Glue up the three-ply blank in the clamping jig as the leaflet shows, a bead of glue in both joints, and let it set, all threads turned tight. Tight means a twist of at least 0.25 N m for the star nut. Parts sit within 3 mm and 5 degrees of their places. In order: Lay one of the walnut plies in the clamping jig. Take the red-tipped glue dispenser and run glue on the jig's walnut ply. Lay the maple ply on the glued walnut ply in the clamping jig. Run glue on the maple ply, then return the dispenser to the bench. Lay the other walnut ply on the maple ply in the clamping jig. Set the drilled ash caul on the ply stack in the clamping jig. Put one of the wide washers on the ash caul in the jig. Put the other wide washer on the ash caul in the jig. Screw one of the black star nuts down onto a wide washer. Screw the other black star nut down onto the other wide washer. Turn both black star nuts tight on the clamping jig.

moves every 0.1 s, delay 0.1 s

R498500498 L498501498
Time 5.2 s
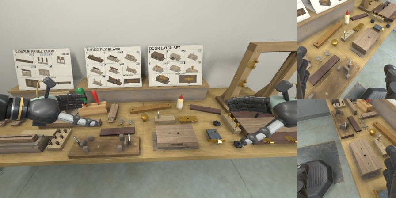C538 R571574314422559522523494597126t500425645i523574647m500574647r477574647e640554225 L441572326564556553564501423126t500576645i523426647m500426647r477426647e349555227 E505537

E501510
L497503501 E503531
E506552
E507559
E505544
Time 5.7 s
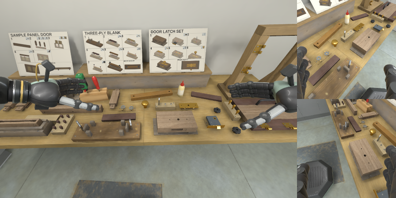C546 R572571314423559523525494597126t500425645i523574647m500574647r477574647e640551225 L442569329564556552563500422126t500576645i523426647m500426647r477426647e349551230 E506545

hold
hold
R498501499
hold
hold
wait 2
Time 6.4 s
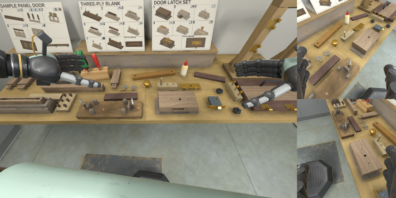C552 R574568315423559524526494596126t500425645i523574647m500574647r477574647e640548224 L444567331565556551562501421126t500576645i523426647m500426647r477426647e349549234 E507552

R498498499 L498499499
R498493499e500493499 L498494499e499491525
R497486499e500486499 L497488499e499484524
R497481499e500482499 L497484499e499480525
R497478499e500481501 L498480499e499480528
R498476499e500481501 L498478499e499480529
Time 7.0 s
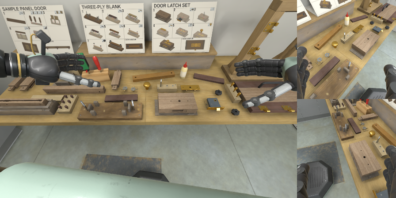C552 R574568315423559524526494596126t500425645i523574647m500574647r477574647e640548224 L444566330565556551562501421126t500576645i523426647m500426647r477426647e349549233 E507552

R498480499e500482500 L498481499e499481528
R497483499e500483499 L498484499e499481527
R497484499e500483499 L498486499e499481527
R497482499e500483500 L497484499e499481527
R497481499e500483500 L497483499e499481528
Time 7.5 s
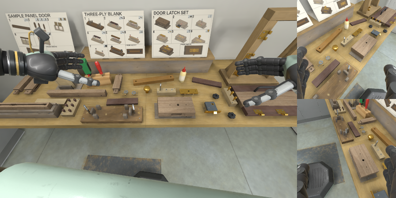C552 R574566315423559524526494596126t500425645i523574647m500574647r477574647e639548225 L444565330565556551562501421126t500576645i523426647m500426647r477426647e349549234 E507552

R498484499e500484500 L497486499e499482527
R498484500e500484499 L498486499e499483528
R497483500e500484499 L498485499e499482528
R497484499e500484499 L498486499e499482528
R497485499e500485499 L497487499e499483528
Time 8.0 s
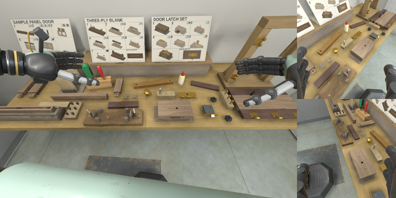C552 R573566315423559524526494596126t500425645i523574647m500574647r477574647e639547225 L444564330565556551562501421126t500576645i523426647m500426647r477426647e349548233 E507552

R497485499e500485499 L497486499e499484529
R497485499e500485499 L497487499e499484529
R498484499e500485499 L498486499e499483529
R498484499e500485499 L498487499e499483529
R497485499e500485499 L497487499e499484529
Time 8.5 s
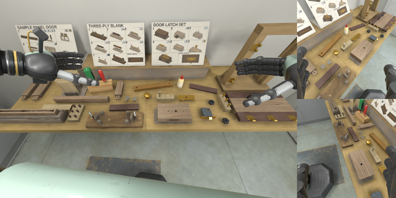C552 R573566315423559524526494596126t500425645i523574647m500574647r477574647e639547224 L443565330565556551562501421126t500576645i523426647m500426647r477426647e348548233 E507552

R497485499e500485499 L497487499e499483529
R497484499e500484500 L497486499e499483529
R497486499e500485499 L497488499e499483529
R497490499e500486498 L498492499e499482527
Re500492498 L498498499
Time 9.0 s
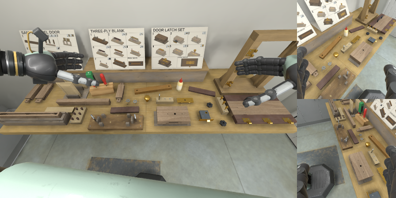C552 R573567315423559524526494596126t500425645i523574647m500574647r477574647e639547224 L443565330565556551562501421126t500576645i523426647m500426647r477426647e348549233 E507552

hold
hold
hold
hold
L497501499
B507503505
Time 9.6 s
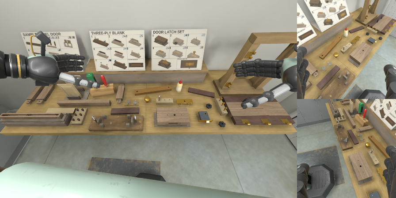C552 R573568315423559524526494596126t500425645i523574647m500574647r477574647e639548224 L443567330565556551562501421126t500576645i523426647m500426647r477426647e348548232 E507552

B519508513
B532513522
B541517527
B545520531
B541521531
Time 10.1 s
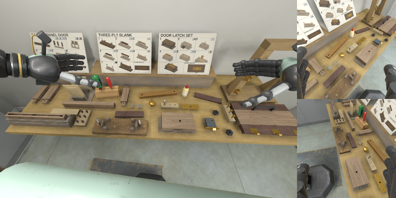C552 R574568316423559524526494596126t500425645i523574647m500574647r477574647e641548227 L444567332565556552562501421126t500576645i523426647m500426647r477426647e350549236 E507552

B532515525
B519506514
hold
hold
hold
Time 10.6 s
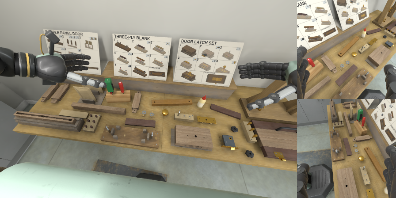C553 R580569314423560524526495596126t500425645i523574647m500574647r477574647e648549220 L450568330565556550561499421126t500576645i523426647m500426647r477426647e357549236 E507552

hold
R494502508
hold
hold
hold
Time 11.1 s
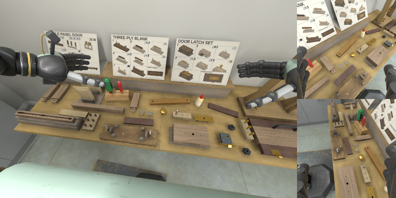C552 R579569316423559524526494596126t500425645i523574647m500574647r477574647e646549224 L449568332565556551562500421126t500576645i523426647m500426647r477426647e355549240 E507552

L502498494501500500500
hold
R500501499 L500502499500500500500
L499504503498499499500
L500505506496497498500
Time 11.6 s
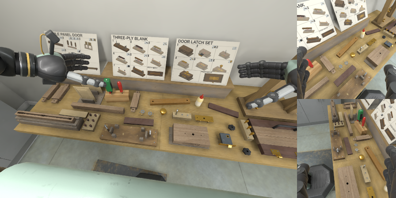C552 R579569316423559524526494596126t500425645i523574647m500574647r477574647e645549225 L449568332565556551562501421126t500576645i523426647m500426647r477426647e354549241 E507552

L502507507493495496500
L505510508490494494500
L507513510487492493500
L508516514485489492500
L509520517482487491500
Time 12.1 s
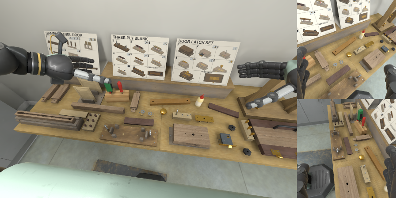C552 R579569316423559524526494596126t500425645i523574647m500574647r477574647e646549224 L452572336565558548568483429126t500576645i523426647m500426647r477426647e355549248 E507552

L512525519480485491500
L514529519478484491500
L516534518476482491500
Re500498503 L518538517475480492500e514504543
L519542515474478493500e516502543
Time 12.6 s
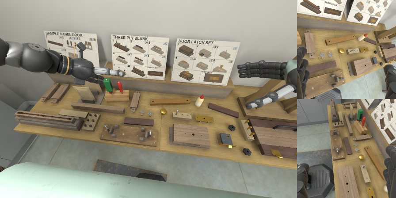C552 R579569316423559524526494596126t500425645i523574647m500574647r477574647e646549224 L459586346563566542578448465126t500576645i523426647m500426647r477426647e358552267 E507552

L520545514474476495500e520504545
L522550511474475497500e524506546
L522552509475475498500e528507546
L521552506477474499500e529509541
L520552502479473501500e532510539
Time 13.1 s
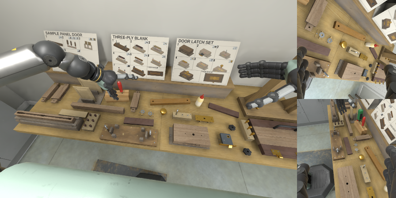C552 R579569316423559524526494596126t500425645i523574647m500574647r477574647e646549224 L470611354553579532574439529126t500576645i523426647m500426647r477426647e370555290 E507552

L519550499481474503500e534509537
L517549497484475504500e536509534
L515547496486475505500e535509530
L514544494489476505500e537509527
L512540494492478506500e536507524
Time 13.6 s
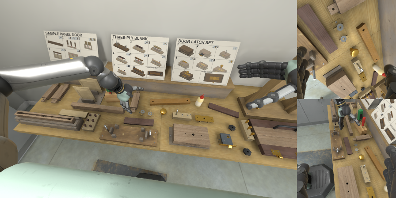C552 R579569315423559524526494596126t500425645i523574647m500574647r477574647e645549224 L479639354535591524549461578126t500576645i523426647m500426647r477426647e388561309 E507552

L510535494494480505500e534505520
L508531494496482505500e530506516
L506526494498484505500e528507513
L505522495499487504500e525504511
L504518496499489503500e520501509
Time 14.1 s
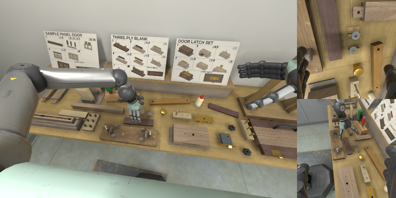C552 R579569315423559524526494596126t500425645i523574647m500574647r477574647e645549223 L485658352517596523520474594126t500576645i523426647m500426647r477426647e405566319 E507552

L503513497500491502500
L502509497500494501500
L501506498500497501500
hold
hold
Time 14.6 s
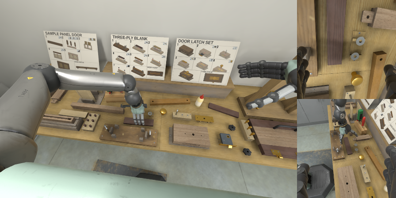C552 R579569315423559524526494596126t500425645i523574647m500574647r477574647e645549224 L486664350510597524507475597126t500576645i523426647m500426647r477426647e412568322 E507552

L498501499
hold
hold
L498502499
L497502499
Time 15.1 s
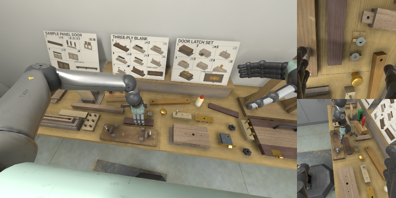C552 R579569315423559524526494596126t500425645i523574647m500574647r477574647e645549224 L486664350510597524507476597126t500576645i523426647m500426647r477426647e412568322 E507552

hold
hold
L499503499499500500500
L500513500492500503500t500496500i500504500m500504500r500504500
L500524501484500506500t500493500i500508500m500508500r500508500
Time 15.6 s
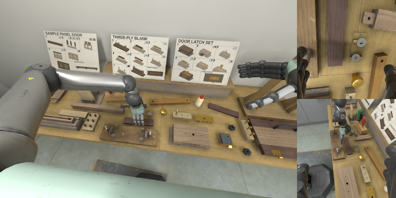C552 R579569315423559524526494596126t500425645i523574647m500574647r477574647e645549224 L486666350509597522507478597126t500576645i523426647m500426647r477426647e412569322 E507552

L501528502481500507500t500490500i500510500m500510500r500510500
L501526502482499506500t500489500i500510500m500510500r500510500
L500516500490499503500t500491500i500510500m500510500r500510500
L499505499497500501500t500493500i500510500m500510500r500510500
L497500498t500494500i500511500m500511500r500511500
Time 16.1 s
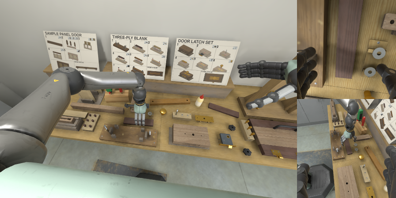C552 R579569315423559524526494596126t500425645i523574647m500574647r477574647e645549223 L486677350500600495508505600102t500562646i523442647m500442647r477442647e428574324 E507552

Lt500494500i500511500m500511500r500511500
Lt500493500i500511500m500511500r500511500
Lt500492499i500511500m500511500r500511500
Lt500491499i500505500m500505500r500505500
Lt500491500i500504500m500504500r500504500
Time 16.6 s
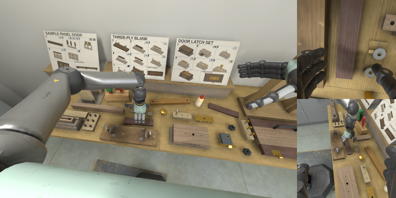C552 R579569315423559524526494596126t500425645i523574647m500574647r477574647e645549223 L486677350500600495508505600077t500552645i523458647m500458647r477458647e428574324 E507552

Lt500490500
Lt500496500i500504500m500504500r500504500
Lt500502500i500501500m500501500r500501500
Lt500500499
L499502500t500496500
L499505500t500490499i500505499m500505499r500505499
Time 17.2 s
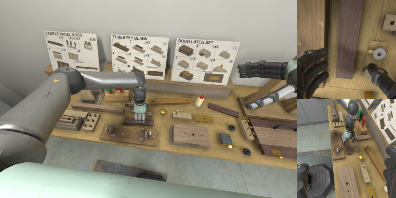C552 R579569315423559524526494596126t500425645i523574647m500574647r477574647e645549223 L486677350500600495508505600067t500546645i523461647m500461647r477461647e428574324 E507552

L499508499t500499500i500500499m500500499r500500499
L499509499t500499500i500499500m500499500r500499500
L499509499
L499509500
L499509500
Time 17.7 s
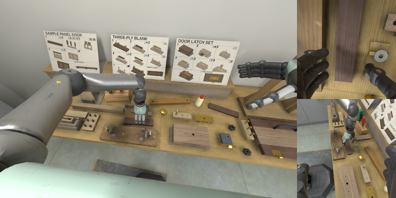C552 R579569315423559524526494596126t500425645i523574647m500574647r477574647e645549223 L486680351500600495508505600062t500541645i523461646m500461646r477461646e429576324 E507552

L499509500
L499509500
L499509500500501500500
L499509500
L499509500
